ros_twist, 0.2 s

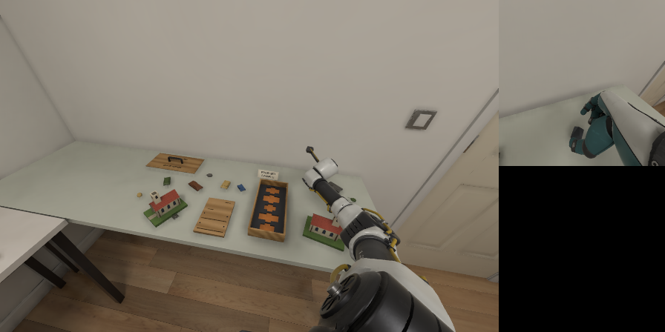R 424 -783 62, 50 -5 -87, -5 -100 3, 32, tips 15 14 124, 15 79 125, 6 44 74, -10 40 66, -21 39 60. Base. Head -40 34. Camera 81 -64 649, 60 -53 -60, -64 -76 3

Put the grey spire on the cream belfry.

twist: {linear: {x: -0.001, y: 0.000, z: 0.002}, angular: {x: 0.00, y: 0.00, z: 0.00}}
gripper: {position: 0.032}
thumb: {thumb_x: 0.000, thumb_y: 0.000, thumb_z: 0.000}
index: {index_x: 0.000, index_y: 0.000, index_z: 0.000}
middle: {middle_x: 0.000, middle_y: 0.000, middle_z: 0.000}
ring: {ring_x: 0.000, ring_y: 0.000, ring_z: 0.000}
little: {little_x: 0.000, little_y: 0.000, little_z: 0.000}
cmd_vel: {linear: {x: 0.000, y: 0.000}, angular: {z: 0.00}}
head: {pan: 0.00, tilt: 0.00}
